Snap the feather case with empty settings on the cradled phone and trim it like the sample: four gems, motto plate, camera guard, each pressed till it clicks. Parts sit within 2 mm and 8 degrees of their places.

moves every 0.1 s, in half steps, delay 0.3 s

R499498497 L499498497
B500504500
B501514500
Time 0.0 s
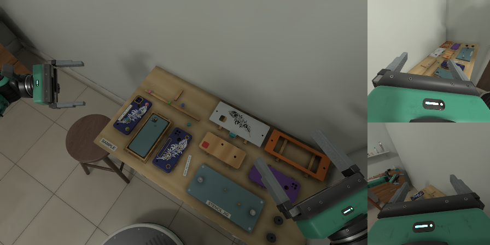C566 R547590277459507591591504541110e529630156 L427636342599507510507532406110e351613247

B502528500
B503541500
B504551501
B505556501
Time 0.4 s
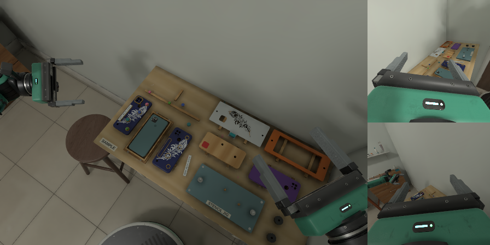C566 R546589279459506591591504541110e528630158 L426635344599507510507532406110e350614249

B505557500
B504555500
B503548500
B503539501
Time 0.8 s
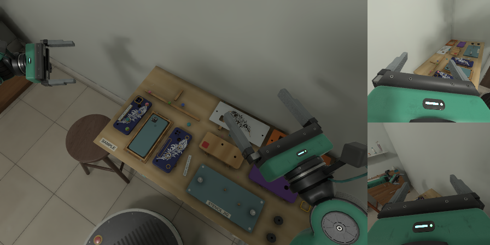C566 R534590300458507591591504541110e518630176 L414636365599507510507532405110e340614266

B502526501
B501513500
hold
hold
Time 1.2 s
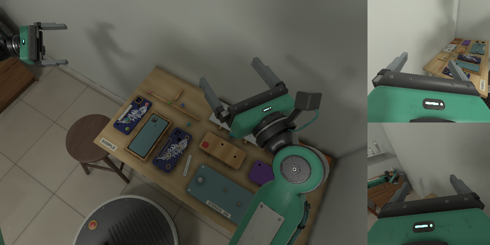C566 R524590318458507591591504542110e507630197 L404636383599507510507532405110e329613286

hold
hold
hold
hold
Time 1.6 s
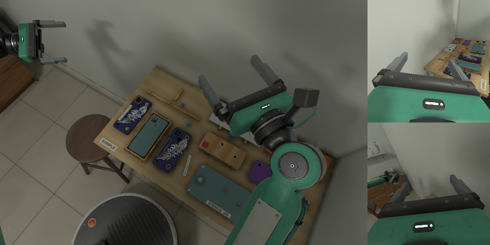C566 R525590317458507591591504541110e506630197 L405635382599507510507532406110e328613287

hold
hold
hold
hold
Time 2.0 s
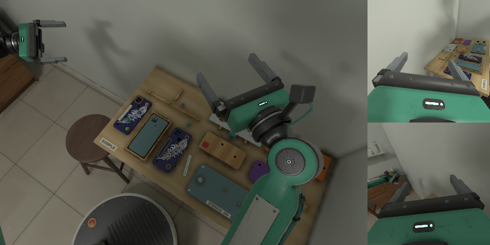C566 R524590318458507591591504541110e506630197 L404636383599507510507532405110e329613287

R498504499e501506503 L498506499e501508503
R498518499e501518503 L498518499e501520503
R499534497e500534500 L499532497e501534503
R501546496e498542499 L501544496e503544502
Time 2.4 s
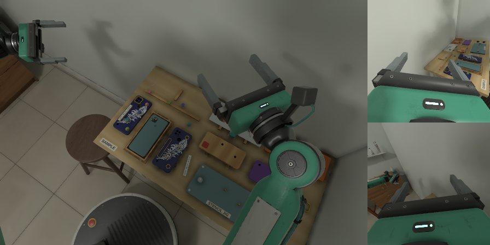C566 R524590318458507591591504541110e506631197 L404636383599507510507532406110e329614287

R501550496e497544498 L501550496e505548503
R499546497e497544501 L499546497e503544502
R498540496e499542502 L498542499e501542503
R498536496e501540503 L499536497e499540502
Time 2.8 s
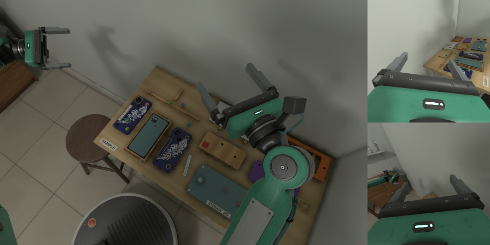C566 R524598318458507591591504541110e506636197 L404644382599507510507532405110e329620287

R499538497e502540501 L499538497e502542501
R499538497e502540501 L499538497e502542501
R499536497e501540503 L499534497e499540502
R499524497e504538505 L499524497e494536501
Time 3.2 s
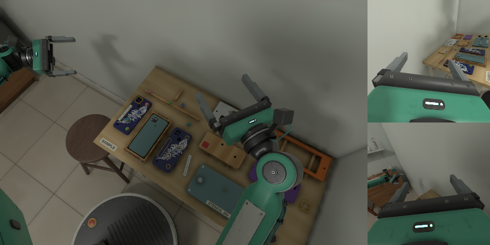C566 R524608318458507591591504541110e506646197 L404653383599507510507532406110e329629287

R499510497e504522505 L499512497e496522502
hold
L499496497
hold
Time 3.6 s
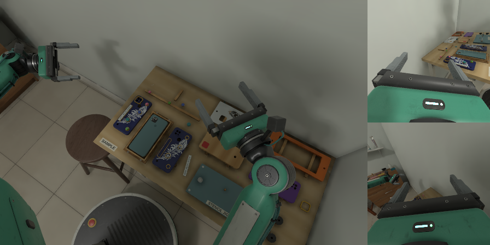C566 R524615318458507591591504541110e506655198 L404661383599507510507532405110e329639287

hold
hold
Le490488508
Le478474514
L501496496500500500483e474470514
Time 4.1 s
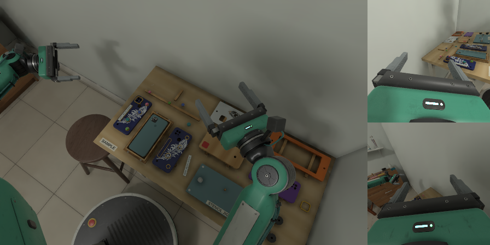C566 R524614318458507591591504541110e506655198 L404661383599507510507532406110e329638287

L513500485499494504500e485486490
L531504468496488509500e490496464
L553508449492482516500
L567510437491476520500
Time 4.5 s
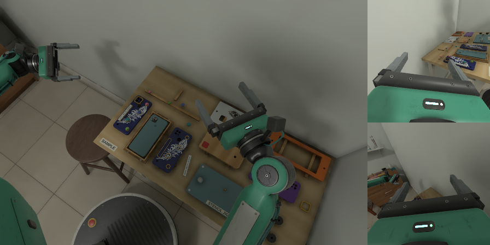C566 R524615318458507591591504541110e506655198 L404661382599507510507532405097e325634289

L573512431488474521500
L575514432488472521500e455440499
L565512443488476518500e449422543
L552510451490480515500e455414581
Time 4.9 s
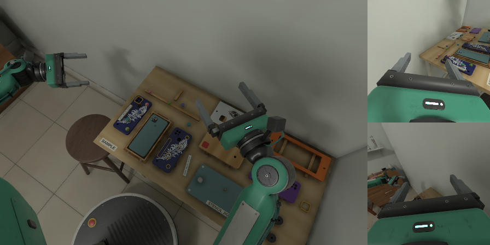C566 R524615318458507591591504541110e506655198 L415663373596519522516528405093e321631280

L545508458491482513500
L550506454491482510500e493390671
L555508450489482512500e525416671
L556514449487480515500e553464644
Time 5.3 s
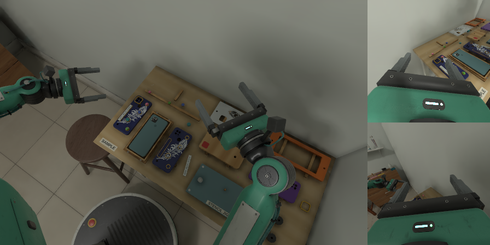C566 R524615318458507591591504541110e506655198 L430666360586535537531523408093e310611294

L557514447487478515500e564512606
L561514442484474516500e564566552
L567518437482474517500e563618496
L571520430480474515500e576646467
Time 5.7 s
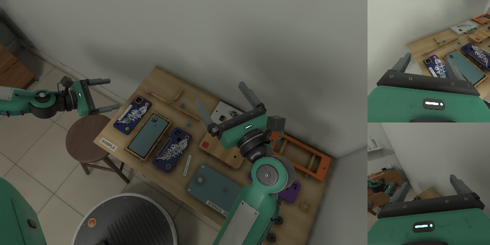C566 R524615318458507591591504541110e506655198 L441668351578544544540519410093e315600319

L579522425478474514500e596658454
L580524428477474516500e614650442
L581526427476472515500
L578524427477472513500
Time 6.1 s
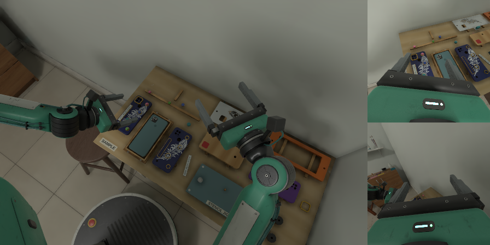C566 R524615318458507591591504541110e506655198 L456673336560560552557513419093e335631319

L575526428476472510500
L570526432476474510500e626574421
R498498496 L561526442480476508500e607554427
L550524451484480506500e585536442
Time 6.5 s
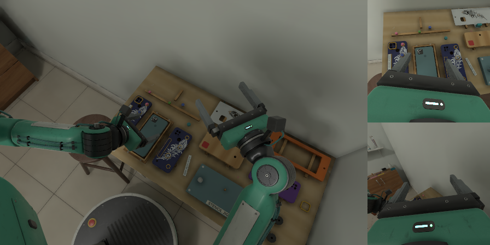C566 R524615318458507591591504541110e506655198 L471678323545573551570507429093e356652307

L537520462485484504500
L525514473489490502500
L514508486494494501500
L503502492
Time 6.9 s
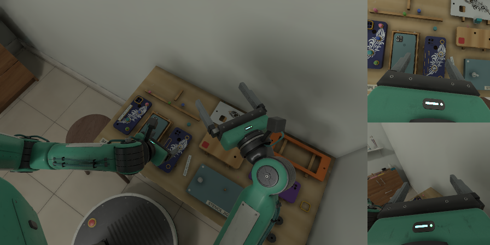C566 R524615318458507591591504541110e506655198 L486685309530584546582502443093e382665290

L499498497
hold
hold
hold
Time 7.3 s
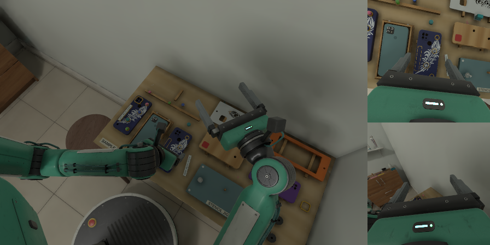C566 R524615318458507591591504541110e506655197 L488686306527586544584500446093e385666288

hold
hold
L497498498
hold
L498498499
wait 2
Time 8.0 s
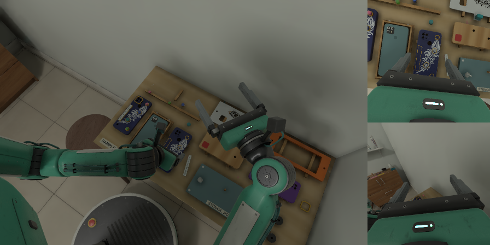C566 R524615318458507591591504541110e506655197 L488686306528586544584500446093e385666288

L501518506500498500500
L504536512
L505538513500498500500
L505528511
L505522511
L504518508
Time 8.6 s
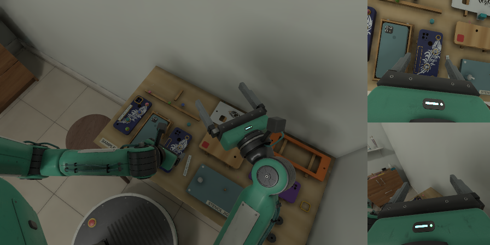C566 R524615318458507591591504541110e506655197 L489690308527586544585500447093e384666288

L502510504
hold
hold
hold
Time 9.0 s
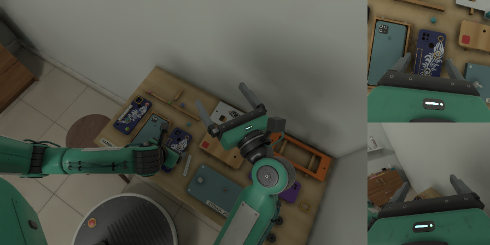C566 R524615318458507591591504541110e506655197 L490696311527586544585500448093e384666289

hold
L498498499500500500482
hold
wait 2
L498494499
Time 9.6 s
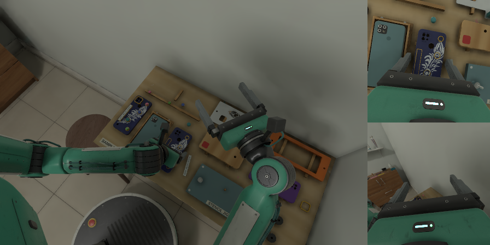C566 R524615318458507591591504541110e506655198 L490696311527586544585500447083e384666290

L498476499e506502494
L491454499
L466444504
L437448511
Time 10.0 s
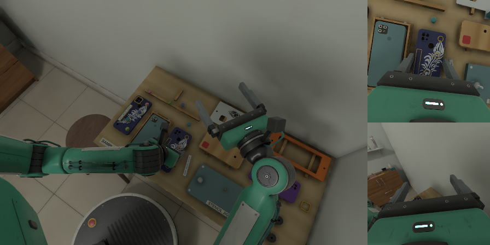C566 R524615318458507591591504541110e506655197 L490694311527586544585500447078e384666289

L421472514
L417496512
L431516509e427478501
L449526507
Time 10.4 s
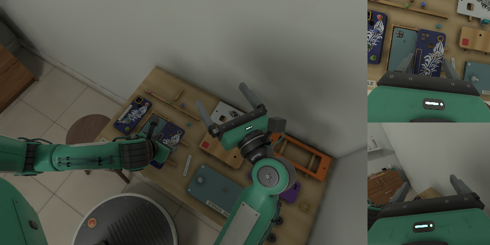C566 R524615318458507591591504541110e506655197 L481685312527586544585500447078e379665291

L468526505
L482520502
L491510499
hold
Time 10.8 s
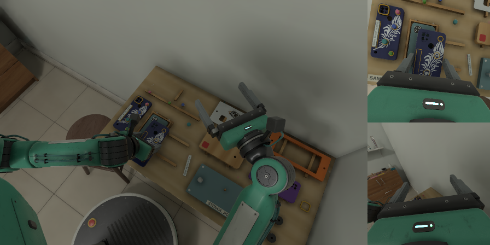C566 R524615318458507591591504541110e506655198 L468690315527586544585500447078e361659292

hold
hold
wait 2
L501498498
hold
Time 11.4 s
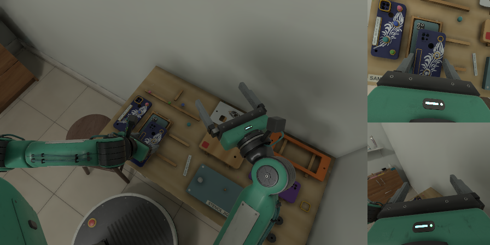C566 R524615318458507591591504541110e506655198 L467691315527586544585500447078e360659292

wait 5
L501500513503500502500
L501504527505500503500
L501506534505500503500
L502506533505500503500
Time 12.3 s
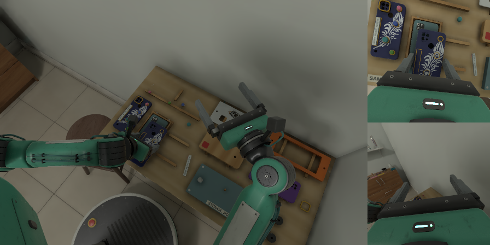C566 R524615318458507591591504541110e506655198 L467691315527586544585500447078e360659292

L502506523505500503500
L500506514
L499504509503500499500
L498500506
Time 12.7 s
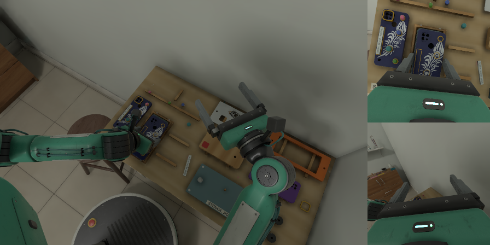C566 R524615318458507591591504541110e506655198 L467693323524585547585505447078e362658297

L498500503
L498500503
L499502502497500498500
L498502499493500496500
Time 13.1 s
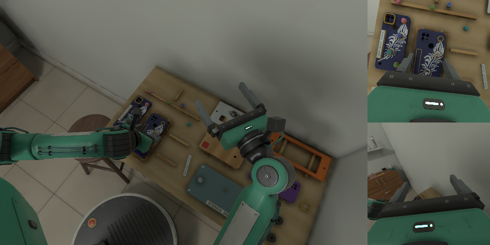C566 R524615318458507591591504541110e506655198 L467694325524584548585506447078e362658298

L497502498493500496500e494498494
L498500499493500496500
L501500496
L501500496
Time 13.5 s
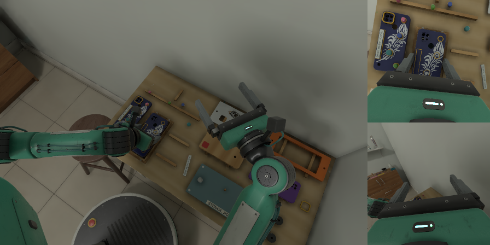C566 R524615318458507591591504541110e506655198 L467695325526585545585502447078e360657298

L499504497
L499506497
L499504497
hold
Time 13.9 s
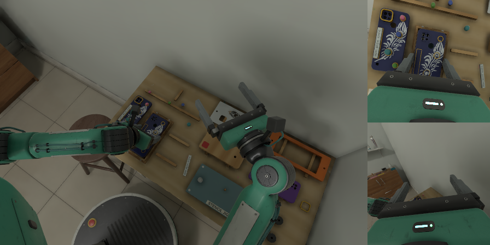C566 R524615318458507591591504541110e506655198 L467695325527586544585500447078e360657297

hold
L499500497500500500510
hold
hold
hold
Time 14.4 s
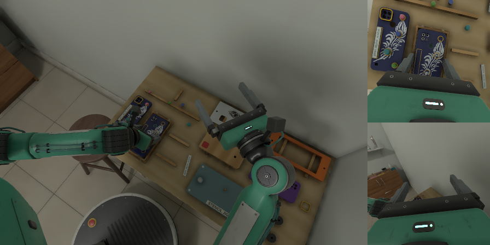C566 R524615318458507591591504541110e506655198 L467696325527586544585500447079e360657297

L498494499
L498488499
L499484497
L499484497
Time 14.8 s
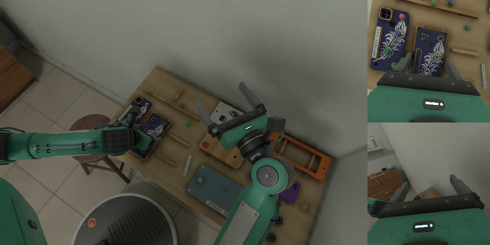C566 R524615318458507591591504541110e506655198 L467696325527586544585500447088e360657297

hold
L498494499
hold
hold
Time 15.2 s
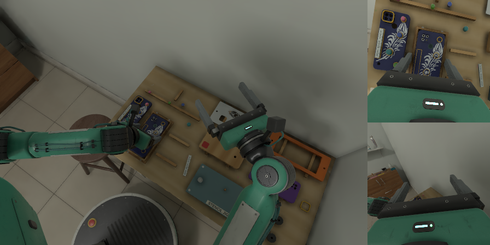C566 R524615318458507591591504541110e506655198 L467693325527586544585500447088e360657298

hold
L499498497500500500460
L499498497500500500460
L501498498500500500460
L501498498500500500460
L499498497500500500467
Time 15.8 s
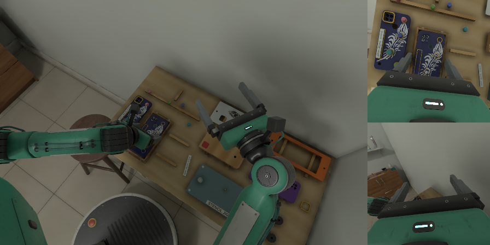C566 R524615318458507591591504541110e506655198 L467693325527586544585500447078e360657298

hold
hold
hold
L498504499
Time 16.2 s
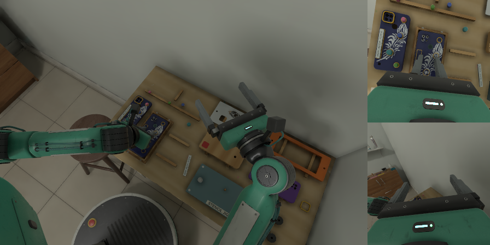C566 R524615318458507591591504541110e506655198 L467693325527586543585500447020e360657298

L500510500
L500516500
L502518501
L502526501
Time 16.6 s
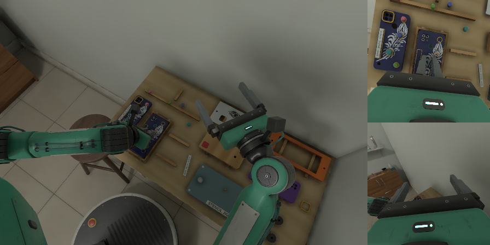C566 R524615318458507591591504541110e506655198 L467694325527586543585500447015e360657298

L503534502
L502536504499500502500
hold
L502538504
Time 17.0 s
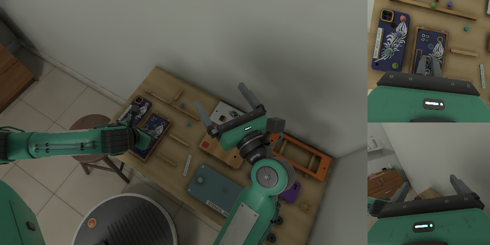C566 R523614317458507591591504541110e506655198 L467695325528585544585500447015e360657298

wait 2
L502514504496500502510e504504493
L503490507
L499464531
L493440553
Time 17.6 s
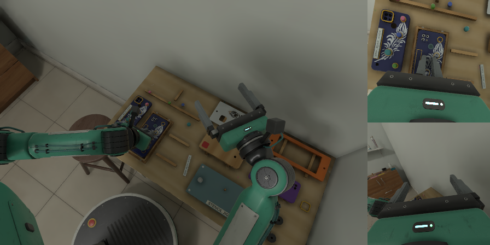C566 R524614317458507591591504541110e506655198 L467695325528585545585500447015e360657298

L486446570501500498500
L485464586e493476550
L486482596e492476548
L486496596e491476545
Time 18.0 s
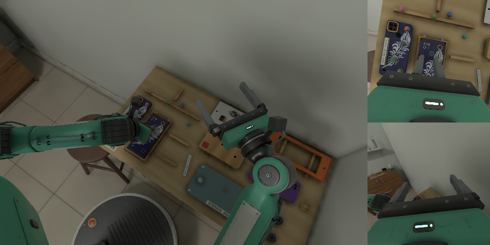C566 R524615318458507591591504541110e506655198 L467687333527586544585500447025e360655306

L487506590503500499500e492476540
L488512579e493480532
L489516563e497486522
L492520548e500492514
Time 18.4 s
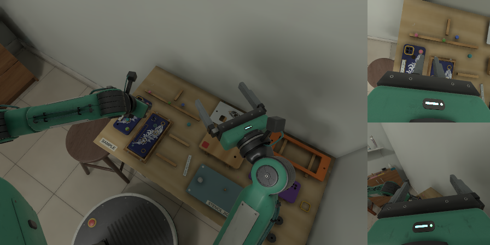C566 R524615318458507591591504541110e506655198 L464684351527586544585500447025e358651313

L496518531
L497514519
L498508506
L498502499
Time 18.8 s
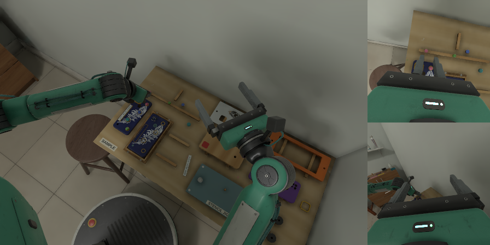C566 R524615318458507591591504541110e506655197 L462688367527585545585500448025e357647319

hold
hold
hold
L506510506
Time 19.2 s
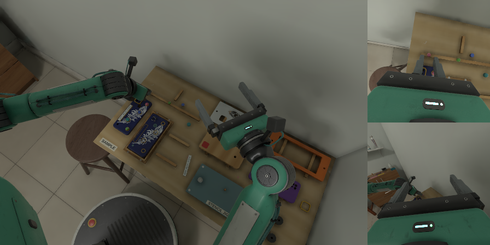C566 R524615318458507591591504541110e506655197 L462690369527585545585500447025e357647319

L511522512501502498500
L513524513
L509520511
L506516509
L506512506
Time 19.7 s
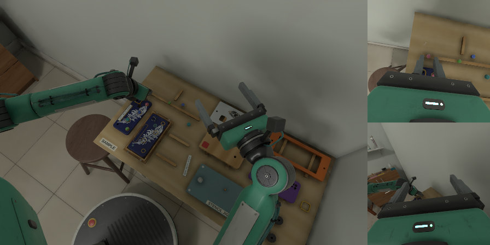C566 R524615318458507591591504541110e506655197 L463693371528585545585500447025e359647319

L503506502
hold
hold
L498498499502500501483
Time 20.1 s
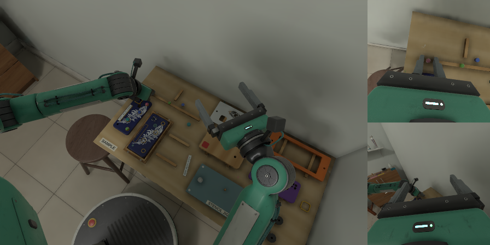C566 R524615318458507591591504541110e506655197 L465697373528585545585500447025e361648320

hold
L498498499500500500500
L499498497
L501494496
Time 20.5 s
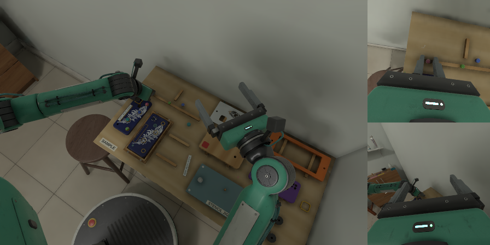C566 R524615318458507591591504541110e506655197 L465697373528585545585500447011e361648320

L502474489e503502499
L506450480e503502502
L515440452e509506497
L524444425e516514487
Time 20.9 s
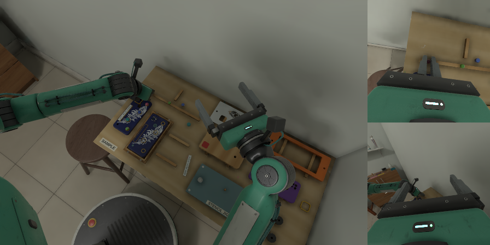C566 R524615318458507591591504541110e506655197 L465696373528585545585500447010e361648320

L532460403500502500500e525524473
L533480394e532532464
L532498396e533534457
L530510405500502500500e530532455
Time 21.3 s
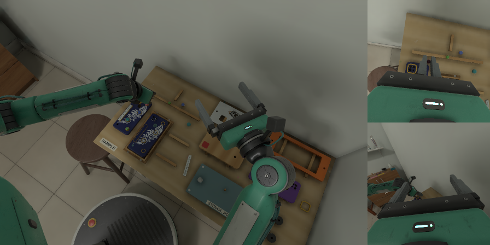C566 R524615318458507591591504541110e506655197 L470684358529585545584500446010e364651317

L526518419
L520522439
L512522457
L507518471
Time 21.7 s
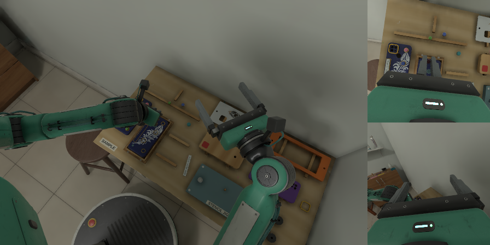C566 R524615318458507591591504541110e506655198 L476686339529585545584500445010e369657308

L503510485
hold
hold
hold
